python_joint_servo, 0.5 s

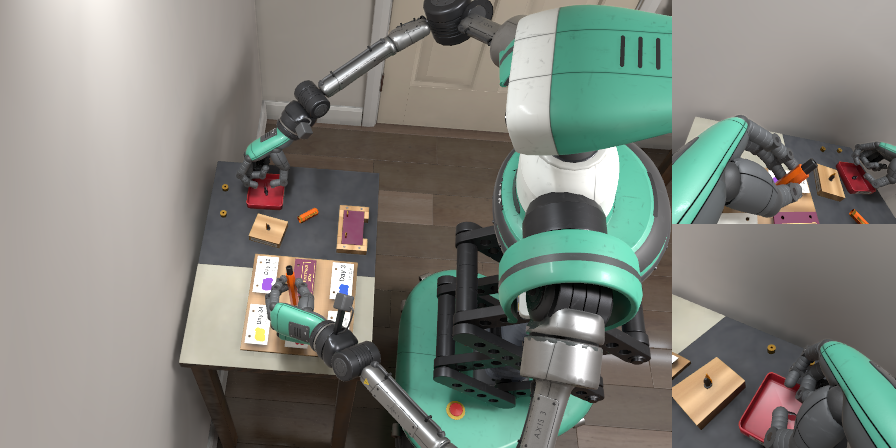R joints 71 54 -82 92 75 -28 37, 584 -144 729, -8 47 -88, 99 16 0, 13, tips 18 27 106, 17 67 108, 6 43 74, -10 40 65, -22 40 58. L joints 22 69 -40 123 30 -12 101, 488 121 820, 15 -87 -46, -98 -17 0, 10, tips 16 -31 126, 24 -58 126, 5 -56 126, -10 -43 57, -21 -39 54. Torso joints 181. Base. Camera 381 687 1988, 3 -52 -85, -99 -11 4
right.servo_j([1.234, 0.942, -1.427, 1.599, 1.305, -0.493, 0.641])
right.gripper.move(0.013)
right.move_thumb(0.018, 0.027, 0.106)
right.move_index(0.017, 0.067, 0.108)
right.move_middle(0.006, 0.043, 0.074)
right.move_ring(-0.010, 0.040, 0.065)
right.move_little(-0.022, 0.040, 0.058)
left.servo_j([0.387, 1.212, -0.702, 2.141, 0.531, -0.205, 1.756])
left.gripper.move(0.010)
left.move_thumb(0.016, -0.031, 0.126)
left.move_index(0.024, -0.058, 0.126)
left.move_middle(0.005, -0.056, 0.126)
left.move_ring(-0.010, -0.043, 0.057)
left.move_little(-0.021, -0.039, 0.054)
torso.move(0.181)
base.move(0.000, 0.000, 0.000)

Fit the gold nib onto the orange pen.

right.servo_j([1.297, 0.894, -1.411, 1.770, 0.915, -0.763, 1.046])
right.move_index(0.018, 0.067, 0.108)
right.move_ring(-0.010, 0.040, 0.066)
right.move_little(-0.021, 0.039, 0.060)
left.servo_j([0.388, 1.212, -0.703, 2.140, 0.532, -0.205, 1.756])
left.gripper.move(0.000)
left.move_thumb(0.017, -0.056, 0.117)
left.move_index(0.021, -0.047, 0.122)
left.move_middle(0.005, -0.044, 0.119)
left.move_ring(-0.010, -0.042, 0.057)
